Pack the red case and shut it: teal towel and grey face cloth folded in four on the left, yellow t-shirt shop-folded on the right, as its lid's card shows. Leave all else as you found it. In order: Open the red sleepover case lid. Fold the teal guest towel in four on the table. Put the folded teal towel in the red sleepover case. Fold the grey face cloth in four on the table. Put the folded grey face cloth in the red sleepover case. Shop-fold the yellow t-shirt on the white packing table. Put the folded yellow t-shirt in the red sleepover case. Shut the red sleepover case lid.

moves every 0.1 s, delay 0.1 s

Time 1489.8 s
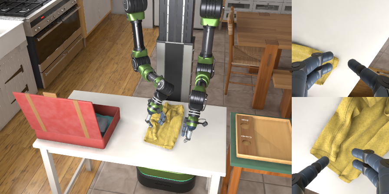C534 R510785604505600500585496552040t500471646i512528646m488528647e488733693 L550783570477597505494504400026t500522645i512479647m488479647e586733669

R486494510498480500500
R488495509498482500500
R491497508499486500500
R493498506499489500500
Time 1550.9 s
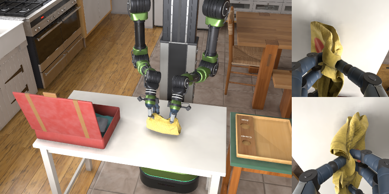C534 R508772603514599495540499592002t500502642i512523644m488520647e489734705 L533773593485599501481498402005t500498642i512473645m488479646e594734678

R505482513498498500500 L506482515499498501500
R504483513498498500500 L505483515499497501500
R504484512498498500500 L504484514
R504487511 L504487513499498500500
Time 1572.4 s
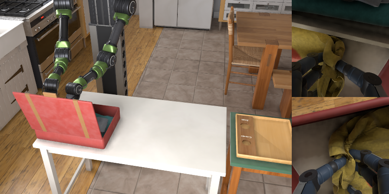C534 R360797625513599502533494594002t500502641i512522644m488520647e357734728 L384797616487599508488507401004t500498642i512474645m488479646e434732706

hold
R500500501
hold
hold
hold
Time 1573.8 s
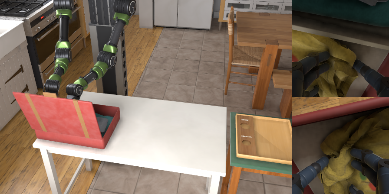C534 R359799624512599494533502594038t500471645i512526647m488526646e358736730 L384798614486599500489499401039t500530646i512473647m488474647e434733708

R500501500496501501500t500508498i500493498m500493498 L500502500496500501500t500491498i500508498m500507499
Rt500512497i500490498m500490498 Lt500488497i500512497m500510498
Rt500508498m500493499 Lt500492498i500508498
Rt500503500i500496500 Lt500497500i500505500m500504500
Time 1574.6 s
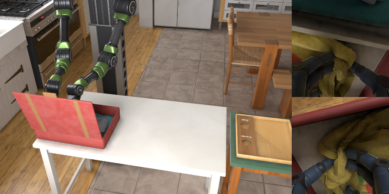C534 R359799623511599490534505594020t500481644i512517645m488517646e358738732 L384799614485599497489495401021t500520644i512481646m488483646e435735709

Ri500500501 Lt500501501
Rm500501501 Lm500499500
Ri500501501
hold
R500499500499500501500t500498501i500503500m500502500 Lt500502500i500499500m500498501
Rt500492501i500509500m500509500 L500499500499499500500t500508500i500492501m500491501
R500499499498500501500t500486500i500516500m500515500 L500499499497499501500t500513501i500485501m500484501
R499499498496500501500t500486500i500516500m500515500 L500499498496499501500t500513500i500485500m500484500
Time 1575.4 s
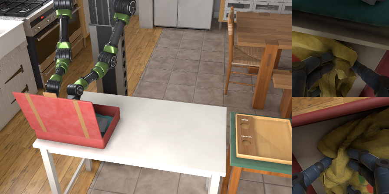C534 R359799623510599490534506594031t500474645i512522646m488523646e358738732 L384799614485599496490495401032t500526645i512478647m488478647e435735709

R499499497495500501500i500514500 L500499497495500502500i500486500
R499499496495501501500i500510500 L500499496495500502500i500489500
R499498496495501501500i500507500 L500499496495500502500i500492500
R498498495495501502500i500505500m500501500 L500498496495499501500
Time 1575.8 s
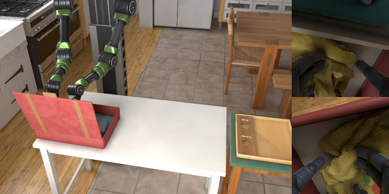C534 R359799622509599485534511593056t500463645i512537646m488535646e358738733 L383799612483598492490490401056t500537645i512463647m488465647e435736710

R498499496495501502500i500503500 L499498496494499501500
R498499496494501502500i500501500 L499498496494499501500i500498500
R499499496 L499499496495499502500i500500499
R499499497496500501500i500498500 L499499497496499501500i500502500
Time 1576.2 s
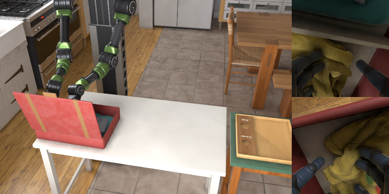C534 R358798620507598480535516592058t500463645i512541646m488536646e358739734 L383798611483597486491485402059t500537645i512459646m488464647e435737711

R499499498497500501500 Li500503500
Ri500497501 L500500499498500500500i500503501
Ri500496501 Li500504501
Ri500496501
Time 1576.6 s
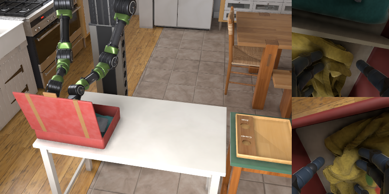C534 R358798619506597478535519592058t500463645i512539647m488536646e358739734 L383798610482597484492482402058t500537645i512461646m488464647e436737712

Ri500496500 Li500504500
Li500504500
Ri500497500 Li500504500
hold
Li500503500
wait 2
R501498500 L500498501
R501495500i500499499 L500495501500500501500
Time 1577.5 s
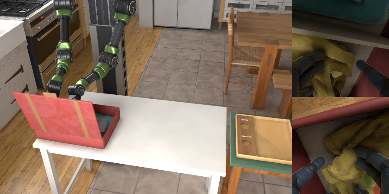C534 R358798619506597477535519592056t500463645i512535647m488536646e358740735 L383798610482597483492482402056t500537645i512464647m488464646e436737712

R501491501500500499500 L501491501
R500486501 L501486501501500501500
R500482502501500499500i500501500 L501481501
R500477502502500499500 L501477502502500500500i500499500
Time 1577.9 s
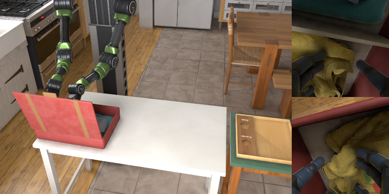C534 R358795619507597478535519592055t500463645i512534646m488536646e358740735 L383795610481597484492482402055t500537645i512466647m488464646e436737712

R500475503 L501475503502501499500
R500473503502500499500 L501474503
R500474504503500500500i500501500 L502473504502501498500i500499500
R499474505504499501500 L503473505502502497500
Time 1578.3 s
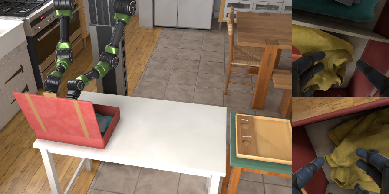C534 R358788620507598480535517592056t500463645i512535646m488536646e358739734 L383788610482597486491484402056t500537645i512465647m488464646e436737712

R498474507504499502500 L504474507503502496500
R497475508505499502500 L505475508503503496500
R496475509505498503500 L506475509504503495500
R496476510506498503500 L507476510504503495500
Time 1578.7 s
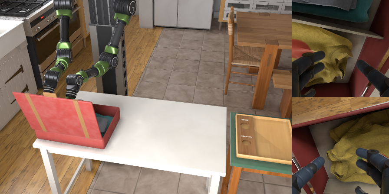C534 R357781622506598484534513593056t500463645i512536646m488536646e358739734 L385781612485598489489487402056t500537645i512465647m488464646e436737712

R495476511506498503500 L508476510504503495500
R495477512506498502500 L508477511504503495500
R494478513506497502500 L509478511504503495500
R495481513506497502500 L509481512504503495500
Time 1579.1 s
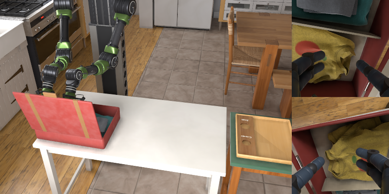C534 R355774625503599490532508595056t500463645i512536646m488536646e358738732 L387774615491599494484492402056t500537645i512465647m488464646e436737711

R495484512505498502500 L508484511503502496500
R496488509504498502500 L506488509502502496500
R497492507 L504492506
hold
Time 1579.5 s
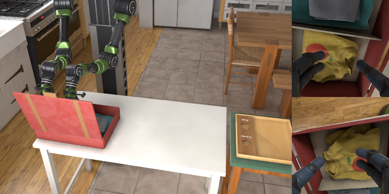C534 R354770628502600495529504596056t500463645i512536646m488536646e357737732 L389770618495600497482496402056t500537645i512465647m488464646e435737711

hold
hold
L501499501
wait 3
L501499501
hold
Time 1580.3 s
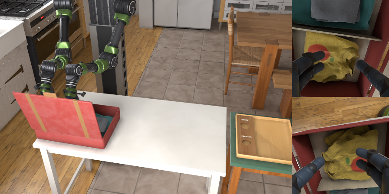C534 R354769629501600496529504596056t500463645i512536646m488536646e357737732 L390769618495600497482496402056t500537645i512465647m488464646e435736711

hold
R500500502501501501500 L502499502
R500501503501501503500t500507499i500495500m500495500 L503498503
R500503505502502504500t500503500i500497500m500497500 L506498504500499500500
R500504507502503506500t500509498i500493499m500493499 L508497505
R499507509503504508500t500499500i500500501m500499500 L510496506
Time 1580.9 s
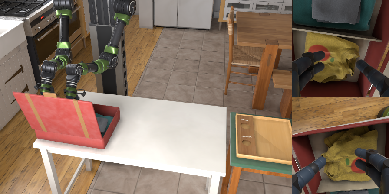C534 R354770629499600497530503595049t500467645i512533646m488533646e358737732 L391769619495600497482496402056t500537645i512465647m488464646e436737712

R499509510504504510500t500498501i500501501m500501501 L512495507499499500500
R499510510505505510500 L513494508499498501500
R499511511505505511500i500501500m500501500 L514493508498498501500
R498513511505505511500 L514493508
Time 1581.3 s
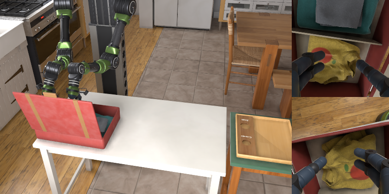C534 R353773632489599501534502594050t500466646i512533647m488533647e360738732 L394768620495600496483495402056t500537645i512465647m488464646e438739714

R499514511504505511500 L515492508499498500500
R498516511504505511500 L516491508498498500500
R498518511504505510500 L517490509498497501500
R498520510504504509500 L517490509498497501500
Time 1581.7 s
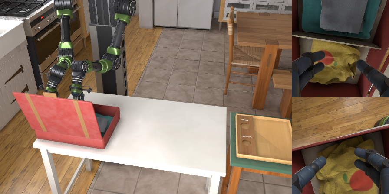C534 R352777635478597507539502592050t500466646i512533647m488532647e363738733 L399765622494600494485493401056t500537645i512465647m488464646e441742717

R498521508503503507500 L516488509498497501500
R497522506502502505500 L515488508498497500500
R497523504 L515487507498497500500
R497523503 L514487506498497501500
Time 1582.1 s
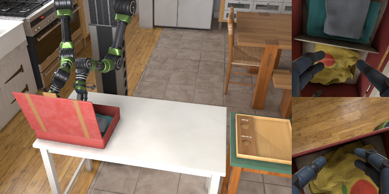C534 R351783637472595511542502591050t500466646i512533647m488532647e364738733 L403763625494599492488491401056t500537645i512465647m488464646e442743718

R498523502 L513487506498497501500
R498521502 L510488505498498501500
R499519502 L508489504498498500500
R499514502 L506491503
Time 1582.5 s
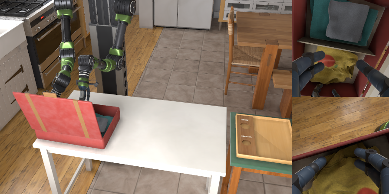C534 R351790638471595511542502591050t500466646i512533647m488532647e364738734 L407759626493599489491489401056t500537645i512465647m488464646e444745720

R499511501 L504493502499499500500
hold
hold
R500500501
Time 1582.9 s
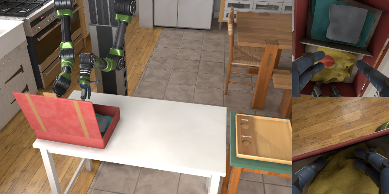C534 R350794638471595511542502591050t500466646i512533647m488532647e363739734 L409757626493599488493488401056t500537645i512465647m488464646e445745720

hold
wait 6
Rm500487501
Rm500479495
Rm500479494
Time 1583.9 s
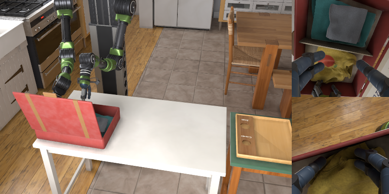C534 R350795638471595511542502591049t500466646i512533647m488530647e363739734 L409757626493599488493488401056t500537645i512465647m488464646e445745720

Rm500480492
Rm500481491
Rm500482490
Rm500483488
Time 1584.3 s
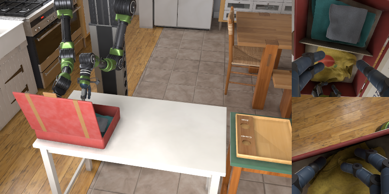C534 R350795638471595511542502591034t500466646i512533647m488501637e363739734 L409757626493599488493488401056t500537645i512465647m488464646e445745720

Rm500484487
Rm500486486
Rm500490488
Rm500494490
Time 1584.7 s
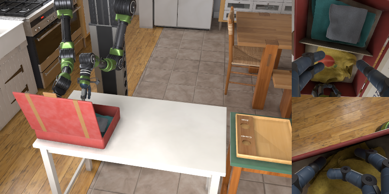C534 R350795638471595511542502591025t500466646i512533647m488483623e363739734 L409757626493599488493488401056t500537645i512465647m488464646e445745720

Rm500497492
Rm500499493
Rm500499493
Rm500500493
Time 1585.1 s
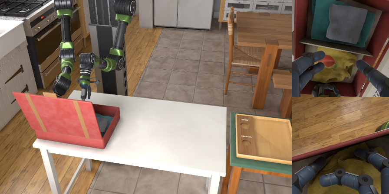C534 R350795638471595511542502591022t500466646i512533647m488478612e363739734 L409757626493599488493488401056t500537645i512465647m488464646e445745720

R500500501m500500493
R500501501m500500493
R500503501m500501493
R500505501
